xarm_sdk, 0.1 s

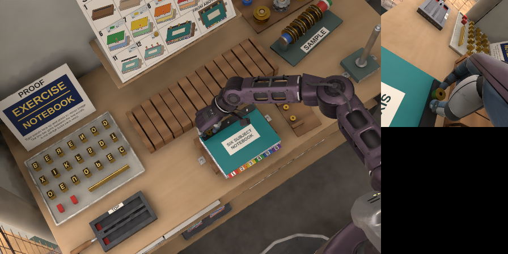R 580 -29 86, 0 -1 -100, 31 95 -1, 11, tips 14 23 104, 13 55 105, 5 38 59, -9 35 52, -18 34 47. Base. Camera 140 264 1413, 34 -18 -92, -64 -76 -9
arm.set_servo_cartesian([580.5, -28.7, 85.7, -179.3, 0.3, 162.0])
arm.set_gripper_position(112)
arm.move_thumb(14.4, 23.2, 103.8)
arm.move_index(13.2, 55.2, 105.1)
arm.move_middle(5.4, 37.6, 58.6)
arm.move_ring(-8.7, 34.9, 52.4)
arm.move_little(-17.8, 33.6, 46.9)
base.move(0.0, 0.0, 0.0)

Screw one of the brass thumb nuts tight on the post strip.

arm.set_servo_cartesian([580.5, -28.6, 85.8, -179.3, 0.3, 162.0])
arm.set_gripper_position(79)
arm.move_thumb(2.1, 26.7, 103.9)
arm.move_index(24.0, 52.8, 105.3)
arm.move_middle(5.4, 37.5, 58.1)
arm.move_ring(-8.8, 34.9, 52.0)
arm.move_little(-17.4, 33.7, 47.0)
base.move(0.1, 0.2, 0.0)
